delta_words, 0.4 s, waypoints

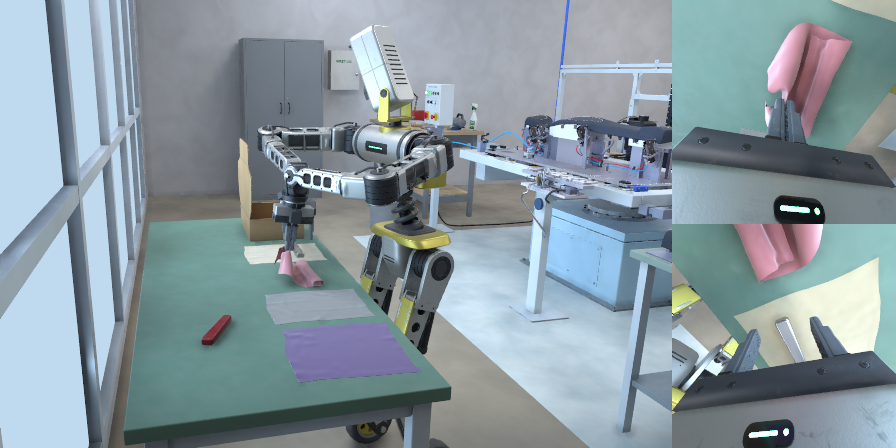R -113 503 1819, 0 100 0, -100 0 -9, 70. L -128 487 1652, -11 99 -3, 96 11 26, 2. Base. Camera 580, 0 25 97, 100 -2 0

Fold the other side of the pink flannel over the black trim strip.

R right 0 L right 39 up 3 away 11 tipnear 1 tipleft 4 open 1 B500500500
